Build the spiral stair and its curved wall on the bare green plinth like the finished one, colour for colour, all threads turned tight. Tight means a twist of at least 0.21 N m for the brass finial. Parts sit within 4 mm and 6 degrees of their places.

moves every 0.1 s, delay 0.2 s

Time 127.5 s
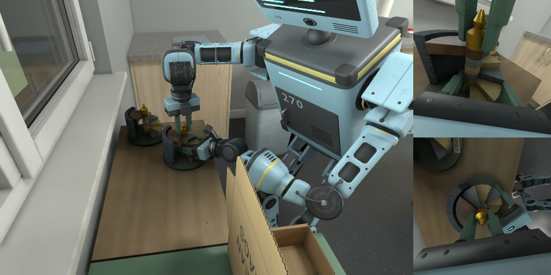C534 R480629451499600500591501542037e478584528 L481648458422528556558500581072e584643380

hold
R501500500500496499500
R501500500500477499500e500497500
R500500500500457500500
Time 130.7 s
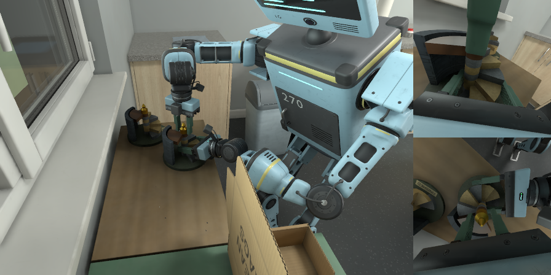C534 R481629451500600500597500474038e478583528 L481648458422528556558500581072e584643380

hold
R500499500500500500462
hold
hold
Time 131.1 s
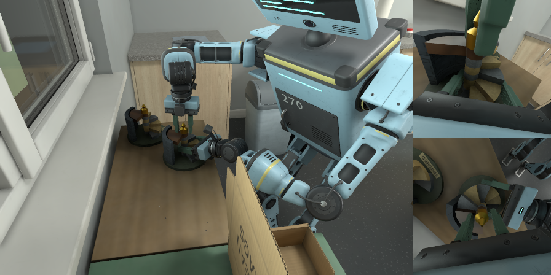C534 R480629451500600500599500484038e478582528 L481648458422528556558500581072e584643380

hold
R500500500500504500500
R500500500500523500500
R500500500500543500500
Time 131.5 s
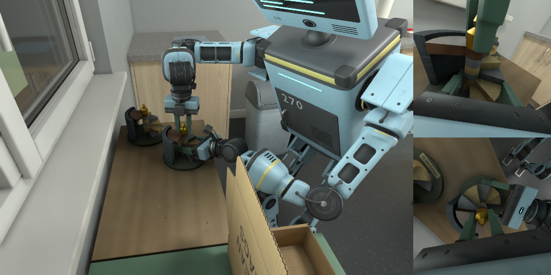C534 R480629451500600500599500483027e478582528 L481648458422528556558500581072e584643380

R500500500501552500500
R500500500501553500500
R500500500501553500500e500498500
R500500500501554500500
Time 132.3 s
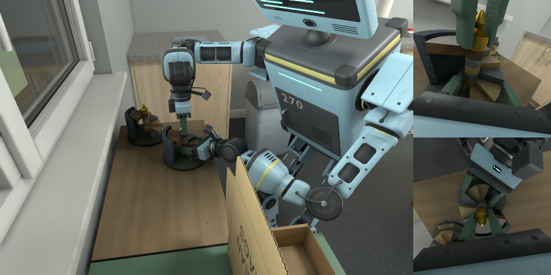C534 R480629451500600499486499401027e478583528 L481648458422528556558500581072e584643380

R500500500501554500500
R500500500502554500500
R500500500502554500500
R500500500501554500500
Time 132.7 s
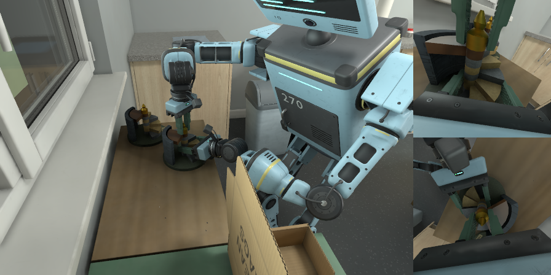C534 R480629451500600499425499434027e478583528 L481648458422528556558500581072e584643380

R500500500501553500500e500498500
R500500500501553500500
R500500500501554500500
R500500500501554500500
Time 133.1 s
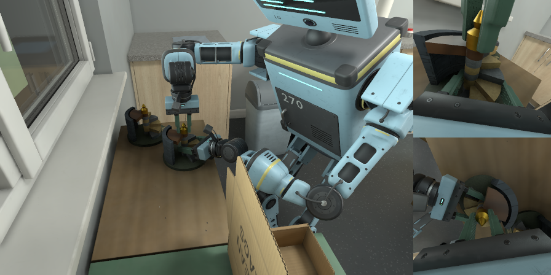C534 R480629451499600500402499519027e478582528 L481648458422528556558500581072e584643380

R500500500501554500500
R500500500501554500500e500499500
R500500500501554500500
R500500500501554500500
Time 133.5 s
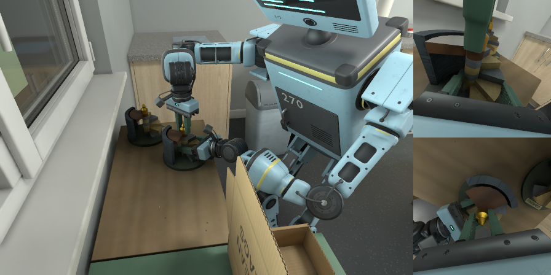C534 R480629451500600500438500579027e478583528 L481648458422528556558500581072e584643380

R500500500501554500500
R500500500501554500500e499498500
R500500500501554500500
R500500500501554500500
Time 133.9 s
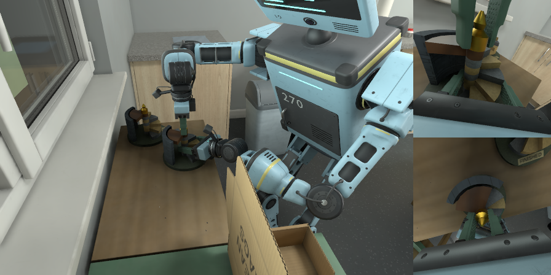C534 R480629451500600499515501599027e478583528 L481648458422528556558500581072e584643380

R500500500501553500500
R500500500502550499500
R500500500501531499500
R500500500501511499500
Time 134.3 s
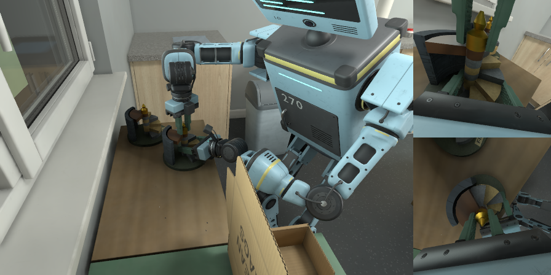C534 R480629451499600499581501558027e478584528 L481648458422528556558500581072e584643380

hold
hold
R500500500501500500511
hold
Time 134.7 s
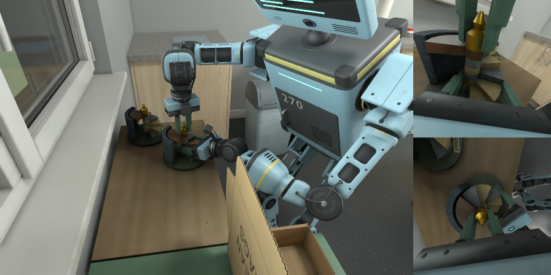C534 R480629451499600499591501542027e478584528 L481648458422528556558500581072e584643380

hold
R501500501500500499500
R501500501500496499500
R500501500500477500500e500496501
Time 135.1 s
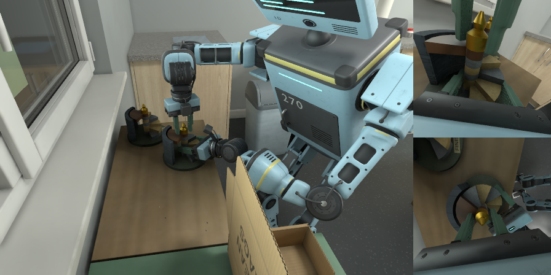C534 R480629451499600500591501542038e478584528 L481648458422528556558500581072e584643380

R500501500499458500500
R500500500499449500500
R500500500500446500500
R500499499500446500500
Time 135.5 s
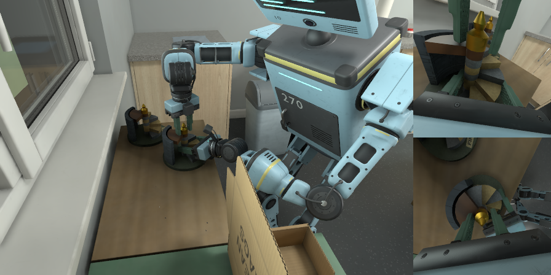C534 R481629451500600500565500576038e478583528 L481648458422528556558500581072e584643380

R500500500499446500500e500497500
R500500500499446500500
R499500500499446500500
R500500500500447500500
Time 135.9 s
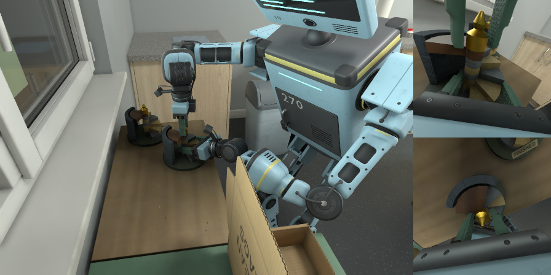C534 R481629451500600500489500599038e478583528 L481648458422528556558500581072e584643380

R500500500500447500500
R500500500499446499500e500497500
R500500500499446499500
R500499500499446500500
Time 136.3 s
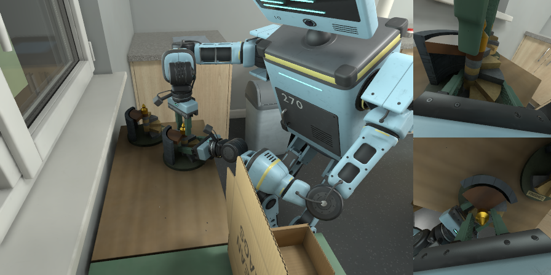C534 R481629451500600500415500553038e478583528 L481648458422528556558500581072e584643380

R500500500499446500500
R500500500500446500500
R500500500500447500500e500497500
R500500500499447500500
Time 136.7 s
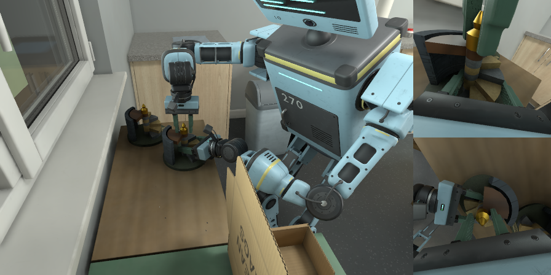C534 R481629451500600500401500484038e478583528 L481648458422528556558500581072e584643380

R499500500499446500500
R500501501500446500500
R500500500500446500500
R500500500499446499500e500497500
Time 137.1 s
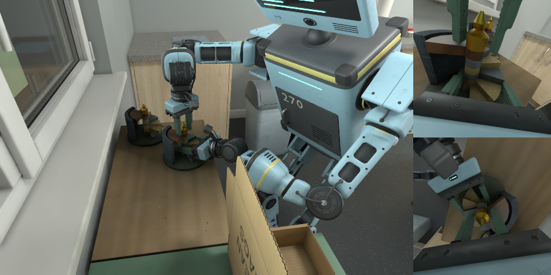C534 R480629451500600500444500417038e478583528 L481648458422528556558500581072e584643380

R500500500499447499500
R500500500499447500500
R500500500500446500500
R500500500500446500500
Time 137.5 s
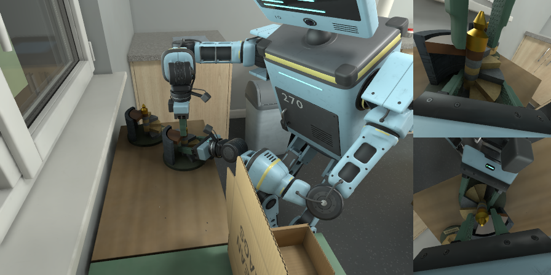C534 R480629451500600500521500402038e478582528 L481648458422528556558500581072e584643380

R500500500499446500500e500497500
R500500500499446500500
R500500500500450500500
R500500500500469500500
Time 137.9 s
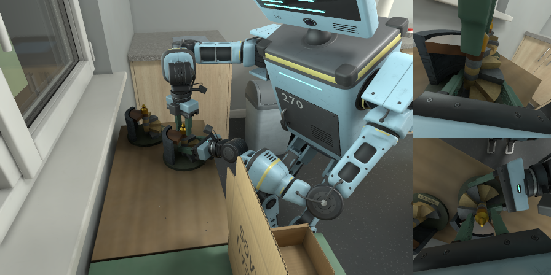C534 R480629451500600500586500448038e478582528 L481648458422528556558500581072e584643380

R500500500500489500500
hold
R500500500500500500462
hold
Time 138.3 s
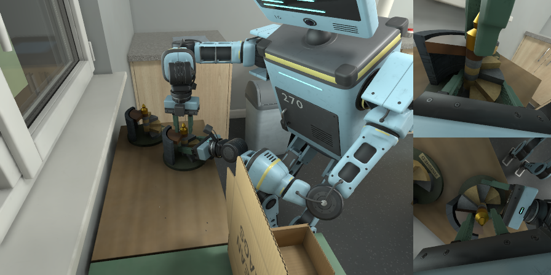C534 R481629451500600500599500484038e478582528 L481648458422528556558500581072e584643380

hold
hold
R500500500500504500500
R500500500500522500500
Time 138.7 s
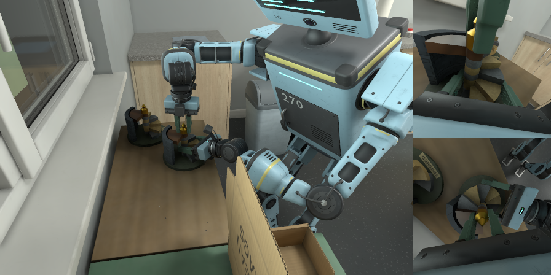C534 R480629451500600500599500484027e478582528 L481648458422528556558500581072e584643380

R500500500500541500500
R500500500500550500500e500498500
R500500500501551500500
R500500500501551500500
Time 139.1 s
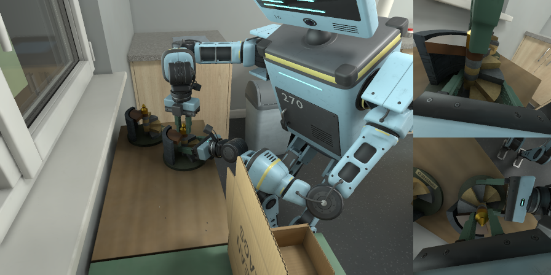C534 R480629451500600500584500445027e478582528 L481648458422528556558500581072e584643380

R500500500501551500500
R500500500501551500500
R500500500501551500500e500498499
R500500500501552500500
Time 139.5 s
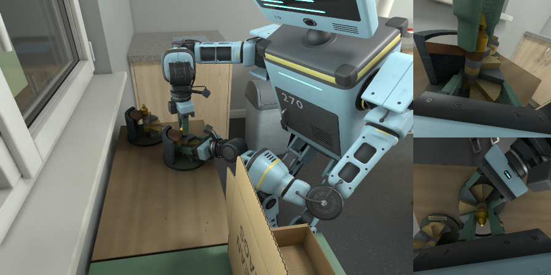C534 R480629451500600499522499402027e478583528 L481648458422528556558500582072e584643380

R500500500501552500500
R500500500502551500500
R500500500502551500500
R500500500501552499500e500499499
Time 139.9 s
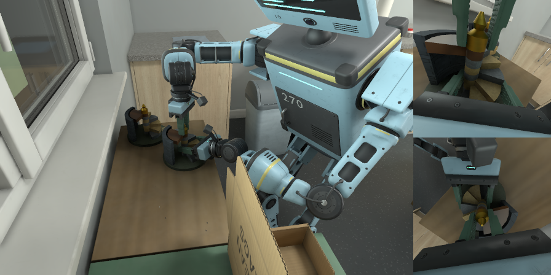C534 R480629451499600499439499421027e478583528 L481648458422528556558500582072e584643380

R500500500501552499500
R500500500501551499500
R501500500501551500500
R500500500501551500500e499498499
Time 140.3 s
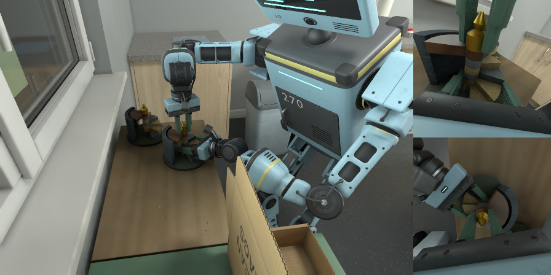C534 R480629451499600500403499477027e478583528 L481648458422528556558500581072e584642380

R500500500501551499500
R500500500501552500500
R500500500500552500500
R500500500500551500500
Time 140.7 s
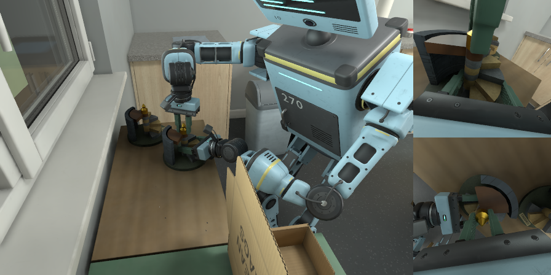C534 R480630451500600500414500551027e478583528 L481648458422528556558500581072e584643380

R500500500501551500500e500498500
R500500500501552500500
R500500500501552500500
R500500500501551500500
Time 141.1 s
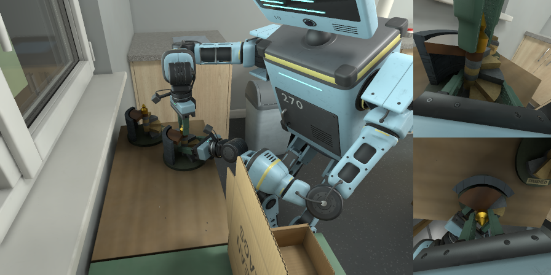C534 R480630451500600499474501597027e478583528 L481648458422528556558500581072e584643380

R500500500501551500500
R500500500502552500500e499498498
R500500500502548500500
R500500500501530499500
